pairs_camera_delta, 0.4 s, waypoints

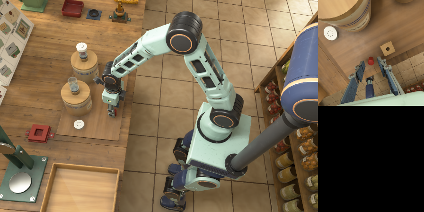R -208 15 1225, -12 49 86, 28 -82 50, 46. Base. Camera 1147, 12 -49 -86

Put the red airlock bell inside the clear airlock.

position x=+0 y=+0 z=+0 rotation rx=-0.3 ry=-0.1 rz=+0.2 grip=-40 | base forward=-1 left=+0 turn_left=+0.0
